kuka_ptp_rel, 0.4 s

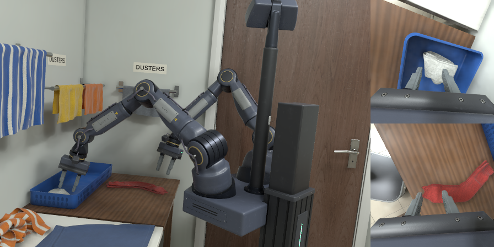R joints -17 48 9 103 -21 28 -69, 446 36 112, 7 31 -95, 94 31 17, 44. L joints -5 61 -50 73 26 38 102, 587 438 67, 17 20 -97, 63 73 26, 44. Torso joints 538. Base. Camera -678 1130 552, 67 -73 -13, -73 -68 8

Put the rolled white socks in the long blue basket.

L: PTP_REL {A1 2.33, A2 2.97, A3 1.17, A4 -2.67, A5 0.78, A6 0.72, A7 0.85}
